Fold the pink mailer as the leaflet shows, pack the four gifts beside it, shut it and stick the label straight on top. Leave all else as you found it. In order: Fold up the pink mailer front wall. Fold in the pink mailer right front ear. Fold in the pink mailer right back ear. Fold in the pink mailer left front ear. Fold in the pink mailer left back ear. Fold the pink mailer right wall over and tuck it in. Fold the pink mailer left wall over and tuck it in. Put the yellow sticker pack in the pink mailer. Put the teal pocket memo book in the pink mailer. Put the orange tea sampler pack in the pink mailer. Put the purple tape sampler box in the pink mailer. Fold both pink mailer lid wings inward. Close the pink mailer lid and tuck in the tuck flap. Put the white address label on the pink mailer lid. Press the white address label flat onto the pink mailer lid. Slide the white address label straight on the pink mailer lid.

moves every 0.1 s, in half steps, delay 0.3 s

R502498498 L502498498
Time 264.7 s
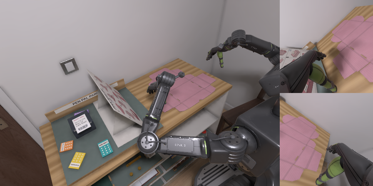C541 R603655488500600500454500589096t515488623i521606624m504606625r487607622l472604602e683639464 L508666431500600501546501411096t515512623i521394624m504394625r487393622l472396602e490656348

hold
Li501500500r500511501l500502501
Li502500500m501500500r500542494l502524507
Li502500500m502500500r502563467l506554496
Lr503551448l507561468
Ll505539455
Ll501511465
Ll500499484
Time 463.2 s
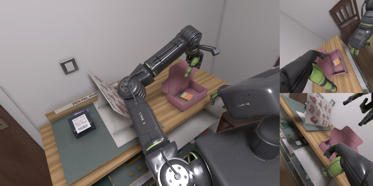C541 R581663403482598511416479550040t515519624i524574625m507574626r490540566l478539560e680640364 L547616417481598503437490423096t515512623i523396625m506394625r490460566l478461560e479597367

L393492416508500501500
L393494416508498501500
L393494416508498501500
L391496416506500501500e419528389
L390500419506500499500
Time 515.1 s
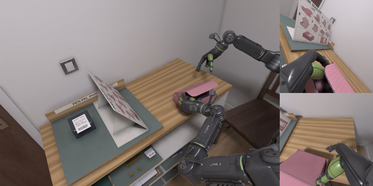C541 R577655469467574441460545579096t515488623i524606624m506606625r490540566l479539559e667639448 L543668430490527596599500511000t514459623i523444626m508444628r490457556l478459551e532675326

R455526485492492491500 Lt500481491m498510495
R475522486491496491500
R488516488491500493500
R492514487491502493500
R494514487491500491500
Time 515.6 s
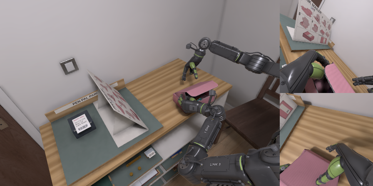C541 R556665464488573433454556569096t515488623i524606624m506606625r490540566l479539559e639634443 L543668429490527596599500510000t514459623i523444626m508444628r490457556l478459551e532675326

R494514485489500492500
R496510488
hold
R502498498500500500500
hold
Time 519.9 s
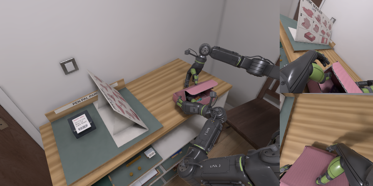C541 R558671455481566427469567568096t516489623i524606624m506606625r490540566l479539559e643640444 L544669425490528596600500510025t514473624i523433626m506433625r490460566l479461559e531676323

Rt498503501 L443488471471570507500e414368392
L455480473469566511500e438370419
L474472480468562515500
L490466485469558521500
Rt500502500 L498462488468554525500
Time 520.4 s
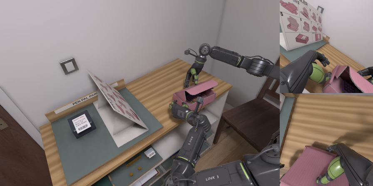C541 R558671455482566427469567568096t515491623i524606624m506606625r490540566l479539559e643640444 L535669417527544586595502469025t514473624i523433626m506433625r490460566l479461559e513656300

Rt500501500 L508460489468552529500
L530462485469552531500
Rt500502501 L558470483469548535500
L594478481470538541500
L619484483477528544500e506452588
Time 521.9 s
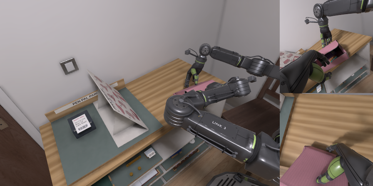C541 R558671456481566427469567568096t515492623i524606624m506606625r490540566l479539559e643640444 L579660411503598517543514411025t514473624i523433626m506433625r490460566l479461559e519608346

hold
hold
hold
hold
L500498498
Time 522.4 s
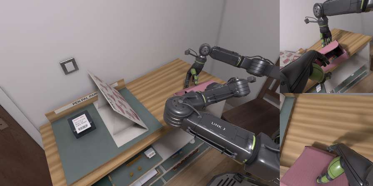C541 R558671455481566427469566568096t515492623i524606624m506606625r490540566l479539559e643640444 L579660411503599517543514411025t514473624i523433626m506433625r490460566l479461559e519609346

Rt501500500
hold
hold
hold
hold
hold
hold
hold
hold
hold
Rt499500500
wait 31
R503504493 L496512501500502500500t501490500i500506500m500510500
R506508489502502500500 L491526506
R506508489507502503500 L488520512t500496500i500506500m500505500
R503506491511500504500t498501500 L489504518t500499500i500504500m500501500
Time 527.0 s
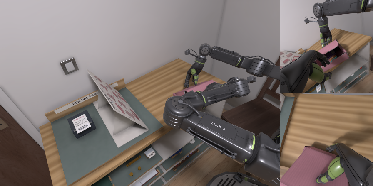C541 R558671455481566427469566568096t516492623i524606624m506606625r490540566l479539559e643640444 L579660411503598517543514411025t515473624i523433626m506433625r490460566l479461559e519609346

R503502493509500503500 L489498520t500496499i500504499m500502499
L488498524t501488496i499506497m500501499r500500497l500500498
R499506492 L488512524502500502500t502481494i499509497m500503499
Rt496500500 L489526520505500503500t502484494r500500497l501500497
L494534513507500503500t500492497i500503499m500500501r500500497l501499497e501518504
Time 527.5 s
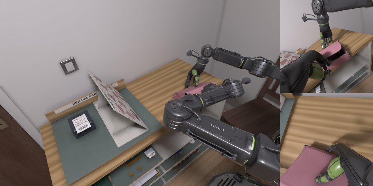C541 R559672454479569431469563571096t518492624i524606624m506606625r490540566l479539559e647642444 L576664415504599517542514410003t515463624i523442625m506449622r490460566l479461559e518612346

Rt498501500 L496534511511500504500t498508503i501497502m500492504r500500502l500500502
Rt499500500 L494530513513500506500m501491504r500499503l500501503
Rt500497500 L492528515511498506500t499507502i500498501m501490504
Rt501496500 L491526520511498504500m501491503r500500502
L489522522511498504500l500500501
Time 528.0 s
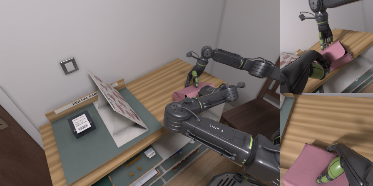C541 R559673454480569431469562572096t514492623i524606624m506607625r490540566l479539559e647643444 L574670420501598522542520411000t516456622i524445624m506449623r490460562l479460556e519616347

Rt501499500m500496501 L488516524511498506500m500493502
L488508524511500504500m500494502
Rm500495501 L492502515m500495502
Rm499492501 L495500507
Rm499491502 L498500502m500497501
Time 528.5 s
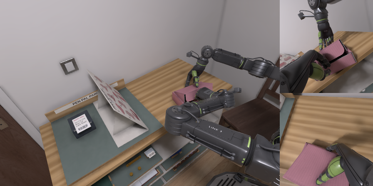C541 R559673454479570431469562572096t515488623i524606624m507610624r490540566l479539559e647643444 L571677427495594533542532415006t515463624i524443625m506442626r490460566l479461560e520623349

Rt499499500m499490502
R501498494500500502500i499498501m499489502 L498500502
R502492500515504508500m499488502 L497494505498504500500m501498500
R503488506528508512500t499499500m499487502 L493490509498508500500e492484491
R504494501528506512500 L495490509498508498500
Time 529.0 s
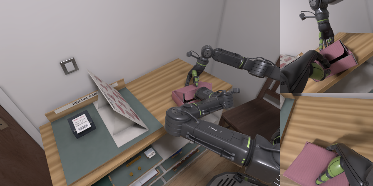C541 R559673455479570432469561573096t516488623i524607624m507611624r490540566l479539559e647643444 L570677428495593536541535416006t515463624i524443625m506442626r490460566l479461560e520624349

R503504491524502508500m500494501 L497492507
R504512485521500507500t498500500i501501500m501497501 L498496502
R504510485521498507500m501498501 L498490500
R504512485521498507500t496501500m501499500 L501488496m500493502
R504518485523500506500t494503501m500504500 L504488487m500492502
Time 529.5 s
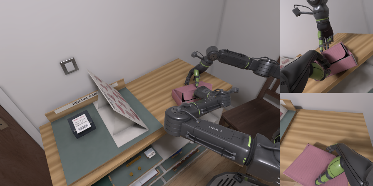C541 R559671456469580449467542585096t517487623i523605624m506601626r490540566l479539559e654644445 L569676430497594535538534414004t515463624i524443625m506446625r490460566l479461560e519622348

R503522483526500508500t491505501m500506499 L508482476
R503522483530500507500t489509503m500506499 L512478464
R504520485540500510500t487515505 L521474444m501495501e494484491
R504520487545500513500t485521508 L526472433m500501500e494480491
R504524489534500509500t485528511 L517480455m500504499e497488494
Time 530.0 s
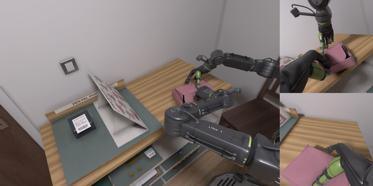C541 R559670455463584461465526590096t523477619i524605625m506603626r490540566l479539559e659646445 L571674427497593535538534414006t515463624i524443625m506442625r490460566l479461560e518622347

Rt484533512 L504490485m500505499e500496498
Rt480538513 L498500498m500503499e500496500
Rt479542512
Rt478545512
Rt477547510
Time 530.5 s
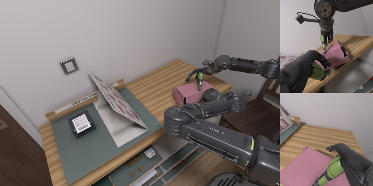C541 R560668453455587478463505593096t526469614i524605625m506606625r490540566l479539559e663648445 L575669415496593535538534414006t515463624i524443625m507442625r490460566l479461560e517619345

Rt477548509
Rt476548507 L496500503
Rt477547506 L495502505
Rt476546504
R498554500
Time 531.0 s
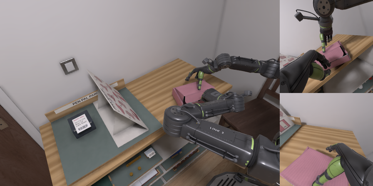C541 R560666453455586476463506593096t523478619i524605625m506606625r490540566l479539559e663647445 L575669415496594535538534414005t515463624i524443625m507443625r490460566l479461560e517618345

Rt477539502
Rt477527499
Rt478516498
Rt478508497 L494500503
R494502503500500500500t478507497i500499501m500497500 L494502503
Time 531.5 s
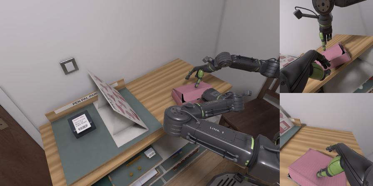C541 R560664454455586477463505593084t518507627i524605625m506606625r490540566l479539559e664647446 L575669415496594535538534414005t515463624i524443625m507443625r490460566l479461560e517618345

Rt477504496
Rt484495496
Rt494489497
R505498495504500501500t498487498
R503498495t503485498
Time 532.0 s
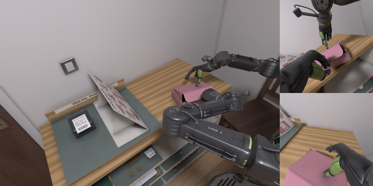C541 R559665455455586475463507593075t497513625i524603625m506604625r490540566l479539559e663646446 L574670416497594535538533414005t515463624i524443625m507443625r490460566l479461560e517619345

Rt507486499
Rt509488499
R500498500498502498500t510491499
R500496502487504496500t510494499
R501494506474506492500t513496500
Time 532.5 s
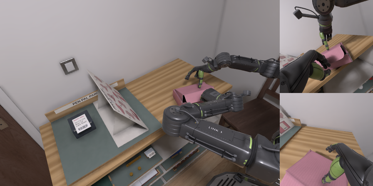C541 R560665455454586477463505593093t499495622i524603625m506604625r490540566l479539559e664647446 L575669416497594535538534414005t515463624i524443625m507443625r490460566l479461560e517618345

R499494508470508491500t511498500
R499494508470508491500t508501501
R499494508470508491500t503502501
R501494508468508491500t498503502
R501494508468508491500
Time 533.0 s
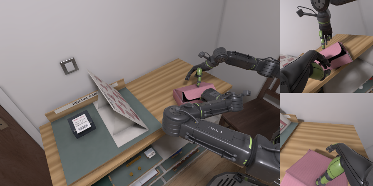C541 R560664456458584465467522592096t515487622i524603625m506604625r490540566l479539559e660645446 L575670416497594535538533414005t515463624i524443625m507443625r490460566l479461560e517618345

R501492508472506490500
R499492506476504492500t499501500
R499492504481502495500
R499492504483500497500
R499492504483500497500
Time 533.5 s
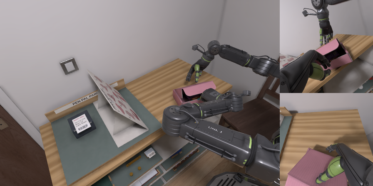C541 R560663459463573443478552582096t516490624i524603625m506604625r490540566l479539559e653642446 L575670416497594535538533414005t515463624i524443625m507443625r490460566l479461560e517618345

R499494506483500495500
R499494504485500496500
hold
hold
R502496498500500500500 L493498495
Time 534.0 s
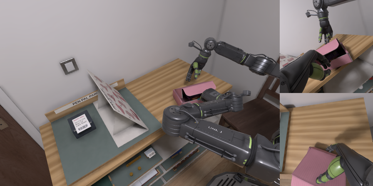C541 R559662460466564431481567572096t515490624i524603625m506604625r490540566l479539559e648639445 L575670416497594535538533414005t515463624i524443625m507443625r490460566l479461560e517618345

L454496479
L413494463e450490401
Re500492502 L392492457e449484374
L387492455e459486369
L389492463e471492373
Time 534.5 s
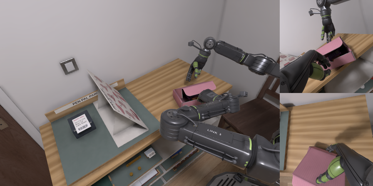C541 R560662461466563430481568570096t515490624i524603625m506604625r490540566l479539559e647639445 L568669413496594535538533414005t515463624i524443625m507443625r490460566l479461560e514618340

R502502498 L390496471e486494389
L387494478e494490400
L394494483
L436496490
L479498497
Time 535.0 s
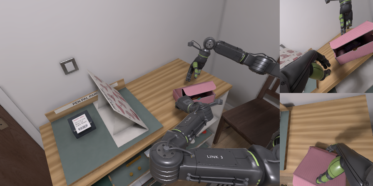C541 R559661460466563430481568571096t515490624i524603625m506604625r490540566l479539559e647638445 L537668404497594535538534414005t515463624i524443625m507443625r490460566l479461560e504615307

L502498500
hold
hold
hold
L504498499
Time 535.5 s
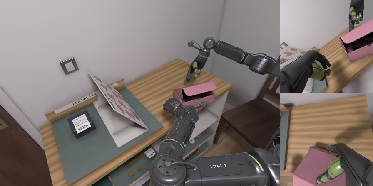C541 R559662460466563430481568571096t515490624i524603625m506604625r490540566l479539559e647638445 L525668402497594535538534414005t515463624i524443625m507443625r490460566l479461560e505614295

L506496499
L506496499
hold
hold
R502516498497500496500
R499532496495500495500
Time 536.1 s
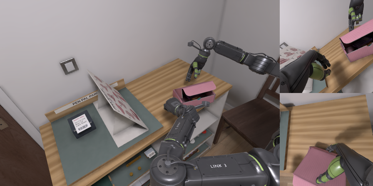C541 R559662460466563430481568571096t515490624i524603625m506604625r490540566l479539559e647638445 L526667402497594535538534414005t515463624i524443625m507443625r490460566l479461560e505614296

R499538494495500495500
R501534494497498496500
R503528491504500499500
R502518489510500500500
R503510491514500502500
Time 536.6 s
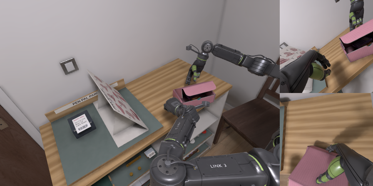C541 R559668459468562428483571568096t515490624i524603625m506604625r490540566l479539559e646640444 L526668402497594535538534414005t515463624i524443625m507443625r490460566l479461560e505614296

R503506493515500504500
R505504491515500504500
R505504491515500504500
R503506491514500502500
R503506493512500502500t498502501
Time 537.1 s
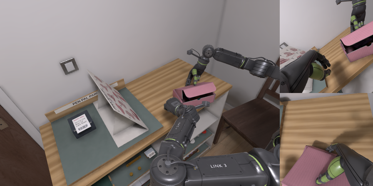C541 R559673458467568435482563575096t516489623i524603625m506604625r490540566l479539559e649643444 L526667402497594535538534414005t515463624i524443625m507443625r490460566l479461560e505614296

R503504493513500504500
R503502493513500504500t498503501
hold
R502500498t498503500
hold
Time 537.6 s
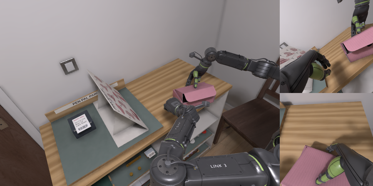C541 R559674456465575444480553583096t516489623i524603625m506604625r490540566l479539559e653645445 L526668402497594535538534414005t515463624i524443625m507443625r490460566l479461560e505614296

Rt498503500
R502502498
R501506496496498499500t499504501
R501508496494498499500
R503508495t499505501
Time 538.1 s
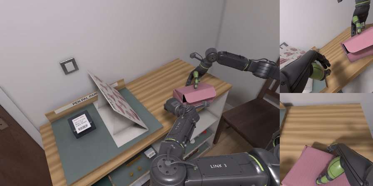C541 R559674456465576445480551583096t515489623i524603625m506604625r490540566l479539559e653646445 L526667402497594535538534414005t515463624i524443625m507443625r490460566l479461560e505614296

R503506495504500501500
hold
hold
R502500498502500500500
hold
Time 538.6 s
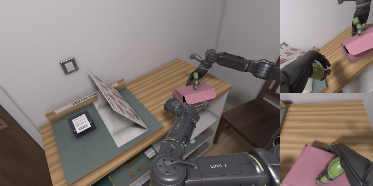C541 R559676455466575443479553582096t515490623i524603625m507604625r490540566l479539559e654647444 L526668402497594535538534414005t515463624i524443625m507443625r490460566l479461560e505614296

hold
R502498500496500499500m499499500 L537482506494508501500t500507500i500493500m500493500
R502498502489500498500 L575466512488516500500t500519500i500481500m500482500
R501494504486500498500t498504500 L590462516488516500500t500529500i500474500m500471500e506456560
R501490506485502496500 L588464518488514500500t500532500i500468500m500469500
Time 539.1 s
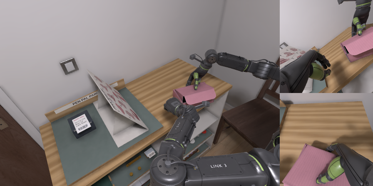C541 R559676455466575444479552583096t515491623i524603625m507604625r490540566l479539559e654647444 L526667402497594535538534414005t515463624i524443625m507443625r490460566l479461560e505614296

R501490506485502496500 L589472522488510500500m500478500
R501490504488500498500t500501500 L587478526491506497500
R500492502490498500500 L588486528493504497500e526472589
R500494500494500499500t501500500m501499500 L588490528494502499500e533472592
R500496500t501499500 L590498528e537486593
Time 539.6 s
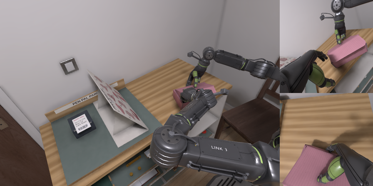C541 R559675456468569435482563575094t514495623i524603625m506604625r490540566l479539559e650645444 L548659407500597525526524406076t515498625i524407626m507407625r490460566l479461560e506604312

Rt501496500 L583506523e536500583
R502496498500500500500 L551506512e524502551
L517500503
hold
Rt500499500 L499498496
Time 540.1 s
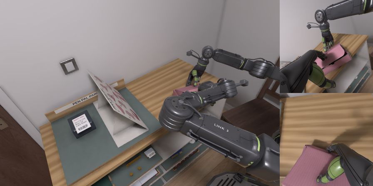C541 R559674457469565431482567572096t515492623i524603625m507603625r490540566l479539559e648644444 L573659414502598520525519405083t515502624i524404625m507404625r490460566l479461560e515599336

hold
hold
L499516496
L499532492
L497532496502500500500
